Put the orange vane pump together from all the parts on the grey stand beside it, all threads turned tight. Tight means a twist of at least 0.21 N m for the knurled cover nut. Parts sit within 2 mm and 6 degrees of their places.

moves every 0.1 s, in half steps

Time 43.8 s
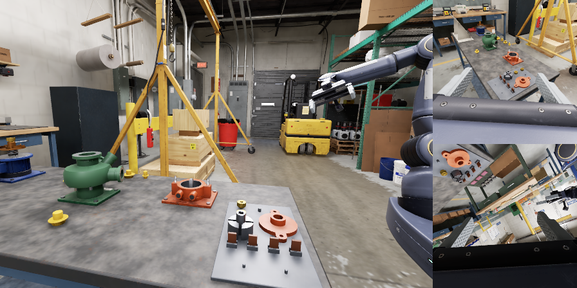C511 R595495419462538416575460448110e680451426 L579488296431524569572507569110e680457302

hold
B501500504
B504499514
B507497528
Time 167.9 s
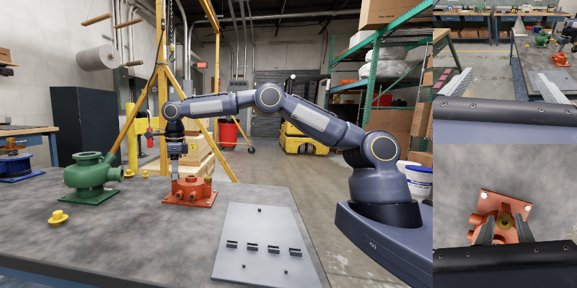C511 R465562425500600500472500596034e543494417 L599488265405524522524507597110e682456323

R502498499500382500500
R502498499498382501500
R502498499500380500500
R501498502500380500500e503510517
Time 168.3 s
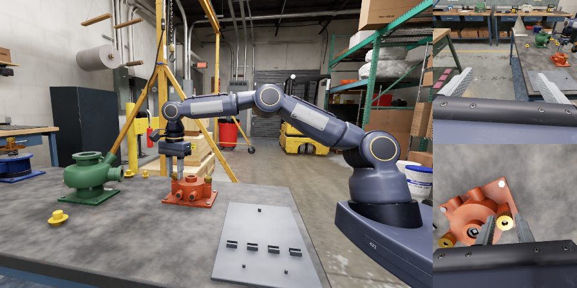C511 R465562425500600500408500539034e543494419 L599488265405524522524507597110e682456323

R502498499500382500500
R503498501500382500500
R503498498498382501500
R502498499498384501500
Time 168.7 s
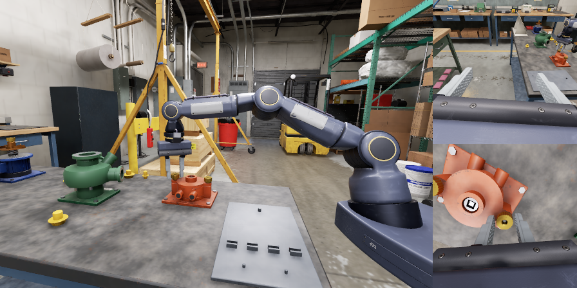C511 R465562425500600499411500453034e543496422 L599488265405524522524507597110e682456323

R503498501500382500500
R503498501500388500484
R502498499500430500500
hold
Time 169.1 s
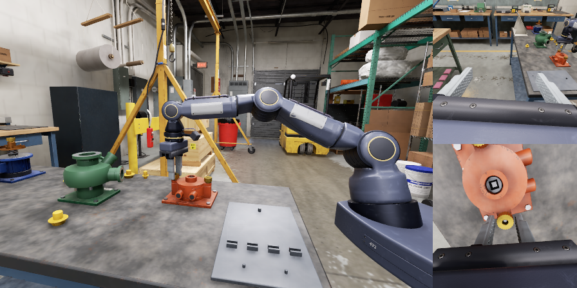C511 R465562425501600500465500406034e543497424 L599488265405524522524507597110e682456323

hold
hold
hold
R502498499500508500500
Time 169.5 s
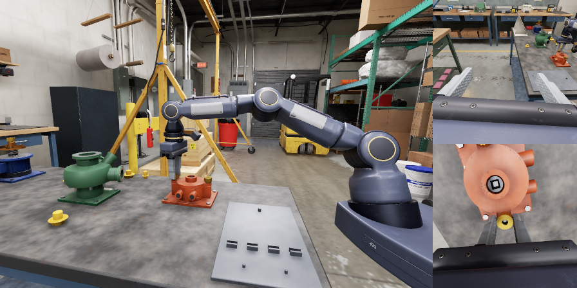C511 R465562425501600500467500406027e543497424 L599488265405524522524507597110e682456323

R502498499501548502500
R502498499501592502500
R502498499500614500500
R502498499500618500500
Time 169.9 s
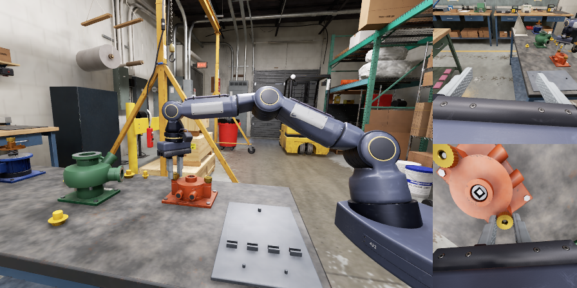C511 R465562425500600500421500438027e543496422 L599488265405524522524507597110e682456323

R502498499500620500500
R502498499500618500500
R502498499500616500500
R502498499500618500500
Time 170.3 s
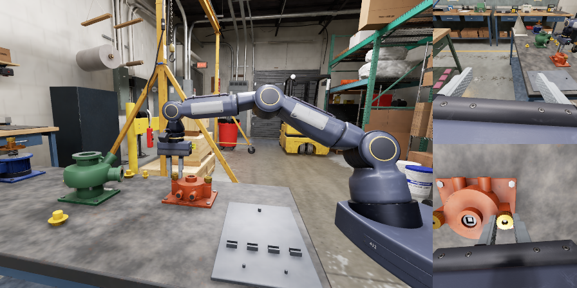C511 R465562425500600499403500523027e543495421 L599488265405524522524507597110e682456323

R502498499500618500500
R500498500500618500500
R500498500502616499500
R500498500502618499500
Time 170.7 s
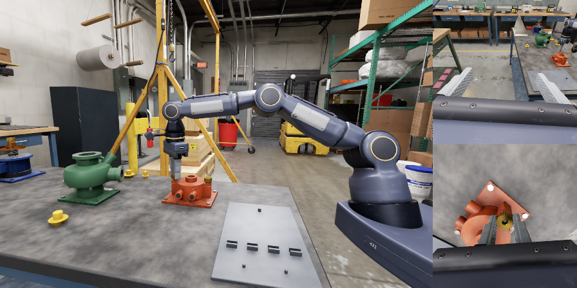C511 R466562425500600500454500589027e543494418 L599488265405524522524507597110e682456323

R500498500501620502500
R500498500501618502500
R500498500500620500500
R500498500500618500500
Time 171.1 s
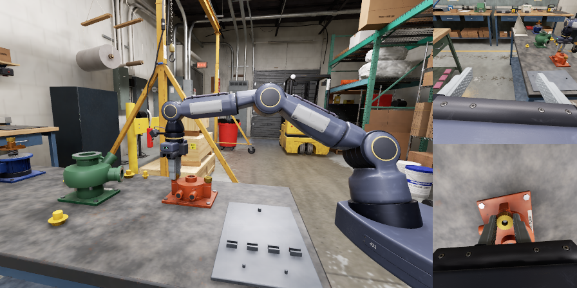C511 R465562425500600500541500591026e542494415 L599488265405524522524507597110e682456323

R500498500501616502500
R500498500501620502500
R502498499501620502500
R502498499500618500500
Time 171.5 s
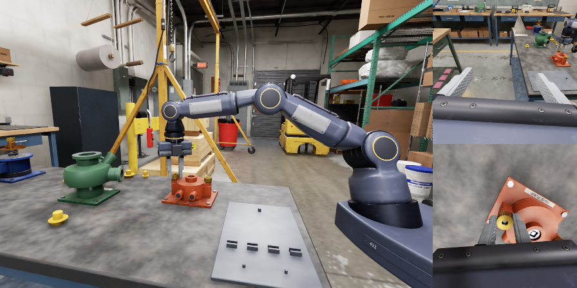C511 R465563425500600500597500526026e542493413 L599488265405524522524507597110e682456323

R502498499500616500500
R500498500500618500500
R500498500502620499500
R500498500502618499500
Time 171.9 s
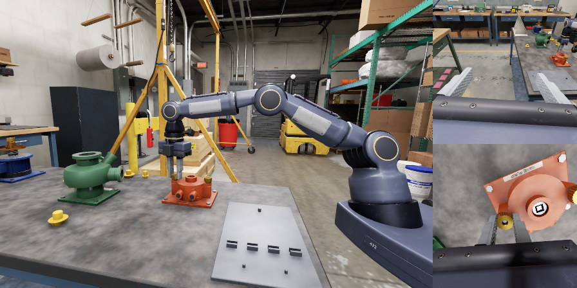C511 R465563425500600500582500443026e542494411 L599488265405524522524507597110e682456323

R500498500500620500500
R500498500501612502510
R500498500501570502507
R500498500500524500500
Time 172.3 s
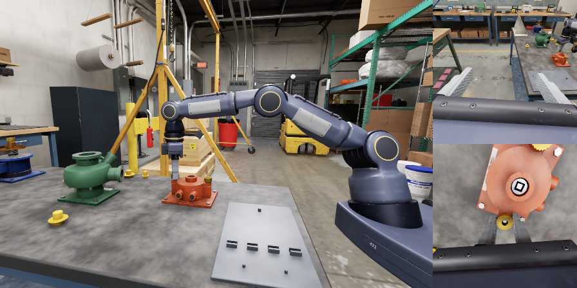C511 R465563425500600500522500402026e541494409 L599488265405524522524507597110e682456323

hold
R503500501
hold
hold
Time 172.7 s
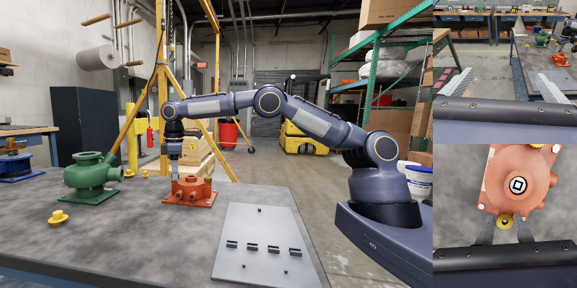C511 R465563425501600500521500402033e541494409 L599488265405524522524507597110e682456323

hold
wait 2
R503498501500456500500
R503498501500410500500
R502498499498394501500
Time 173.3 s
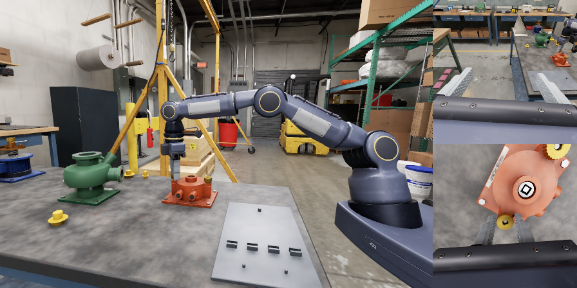C511 R465563425501600500550500414033e541494409 L599488265405524522524507597110e682457323

R502498499498390501500
R503498501500390500500
R503498501500392500500
R502498499500394500500
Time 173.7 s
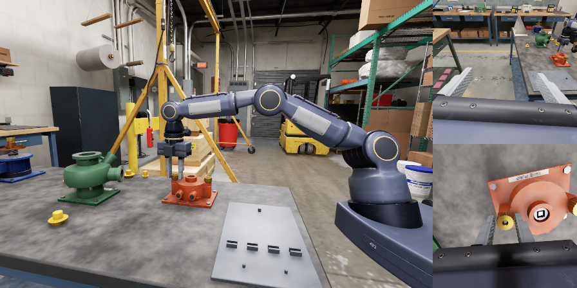C511 R465563425501600500598499478033e542494412 L599488265405524522524507597110e682457323

R502496499500394500500
R503498501500392500500
R503498501498390501500
R502498499498392501500
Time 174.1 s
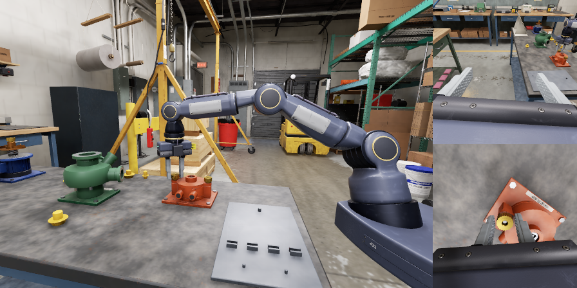C511 R465563425500600500584500554033e542493414 L599488265405524522524507597110e682456323

R502498499500390500500
R502498499500390500500
R502498499500392500500
R503498501500392500500
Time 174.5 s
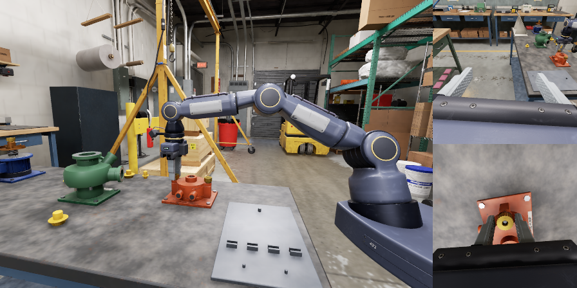C511 R465563425500600500518500598033e542494416 L599488265405524522524507597110e682456323

R503498501500392500500
R502498499500392500500
R502498499500400500466
R502498499500438500500
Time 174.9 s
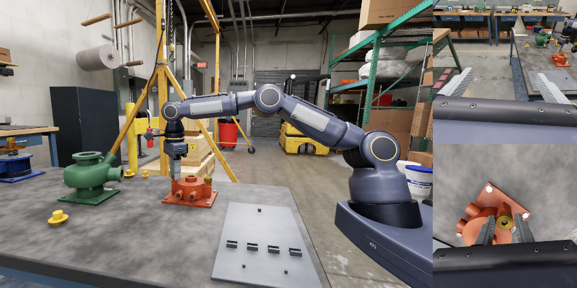C511 R465563425500600500443500582033e543494418 L599488265405524522524507597110e682456323

hold
hold
R501498502499500503500
hold
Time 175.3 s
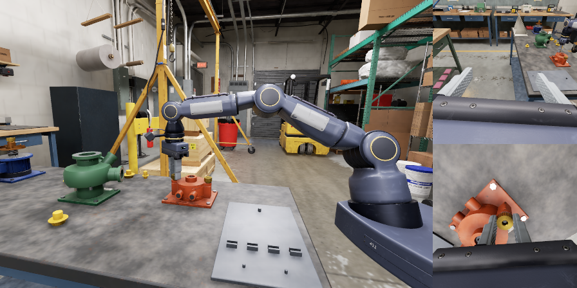C511 R465563425500600500435500576026e543494418 L599488265405524522524507597110e682456323

R503498501500508500500
R503498501500546500500
R502498499500586500500
R502498499500604500500
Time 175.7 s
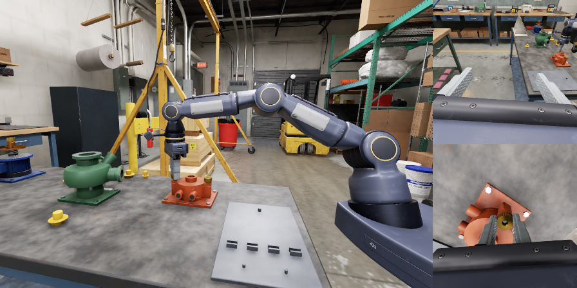C511 R465563425500600500463500593026e543494418 L598488265405524522524507597110e682456323

R502498499500606500500
R503498501500608500500
R503498501500608500500
R502498499500608500500
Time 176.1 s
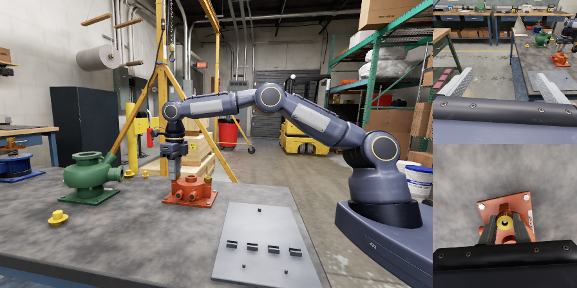C511 R465563425499600500542500591026e543493415 L598488265405524522524507597110e682456323

R502498499500606500500
R502498499500608500500
R502498499500608500500
R502498499500610500500
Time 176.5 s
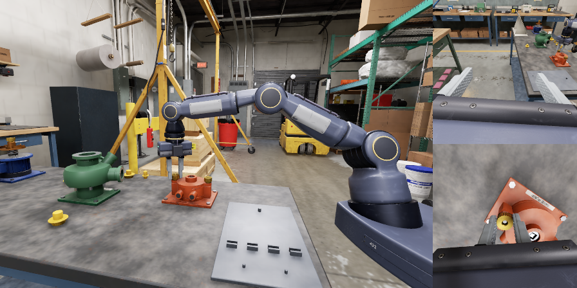C511 R465563425500600500594500533026e542493413 L599488265405524522524507597110e682457323

R502496499500608500500
R502496499499610498500
R502496499500608500500
R500498500500612500500e499504498
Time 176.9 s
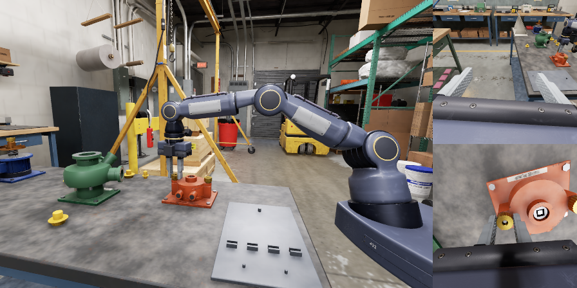C511 R465563425500600500589500455028e542493411 L598488265405524522524507597110e682456323

R500498500500610500500
R503498501500610500500
R503498501500602500500
R503498501499564498500
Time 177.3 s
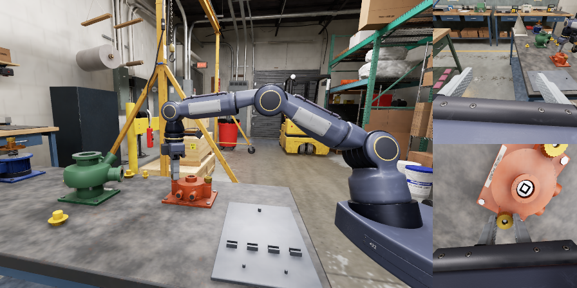C511 R465563425500600500531500405027e541493409 L598488265405524522524507597110e682457323

hold
R503498501500506500500
hold
hold
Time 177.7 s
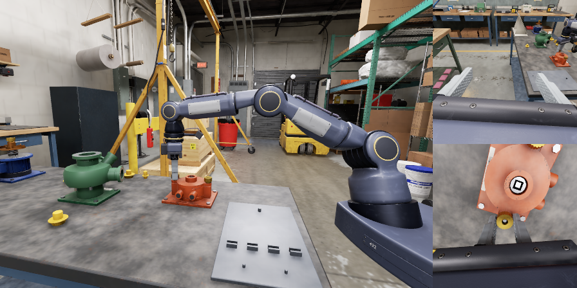C511 R465563425500600500521500402027e541494409 L598488265405524522524507597110e682457323

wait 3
R504498502
hold
hold
R505498501500500500519
hold
hold
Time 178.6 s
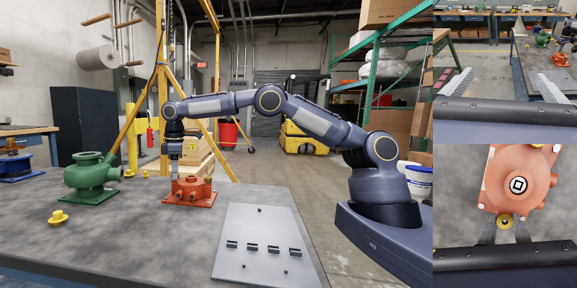C511 R465563425500600500521500402027e541493409 L598488265405524522524507597110e682457323

hold
hold
hold
hold
hold
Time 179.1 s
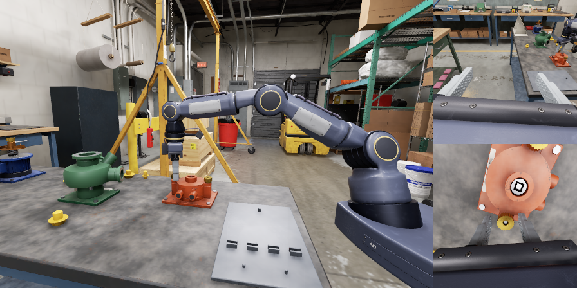C511 R466563425500600500521500402046e542493409 L598488265405524522524507597110e682457323

R502484499
R502460499
R509436499
R525426495
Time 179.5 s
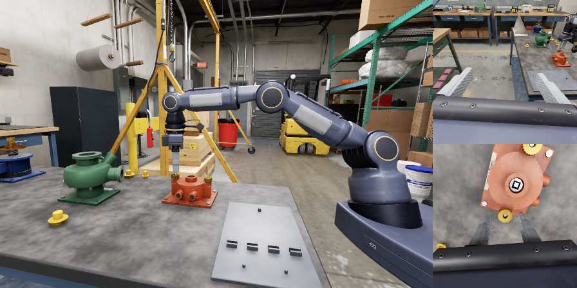C511 R467554425500600500521500402046e543491409 L598488265405524522524507597110e682457323

R544426493500500500524
R563432489
R569444488
R561456490
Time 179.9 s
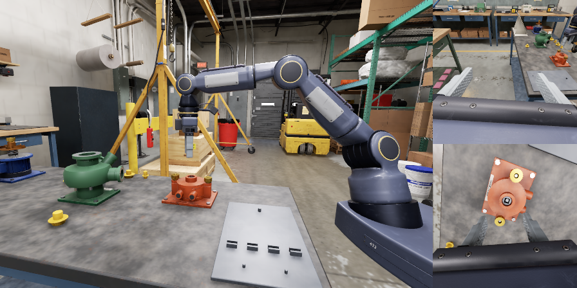C511 R479540423500600500521500402068e554474408 L599488265405524522524507597110e682457323

R540472493
R517488497
hold
hold
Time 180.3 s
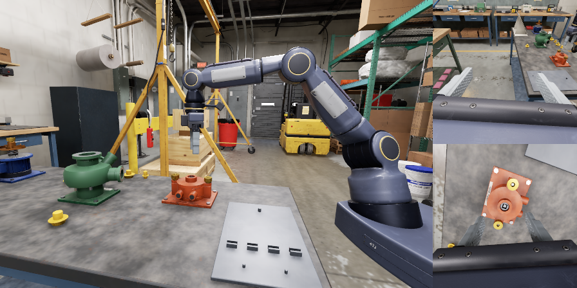C511 R483538422500600500521500402070e559469408 L598488265405524522524507597110e682457323

hold
hold
hold
hold
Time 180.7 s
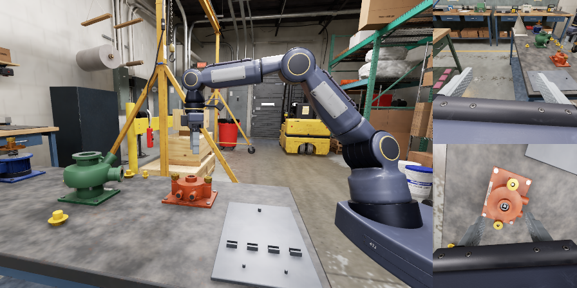C511 R483538422500600500521500402070e559469408 L598488265405524522524507597110e682457323

hold
hold
hold
hold
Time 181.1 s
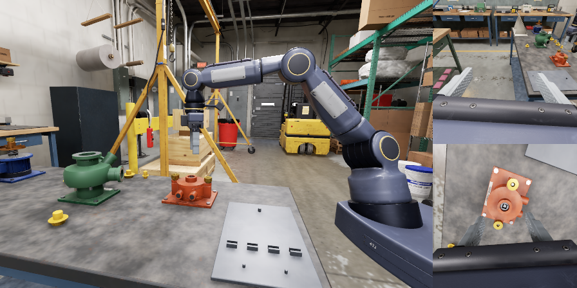C511 R483538422500600500521500402070e559469408 L598488265405524522524507597110e682457323

done
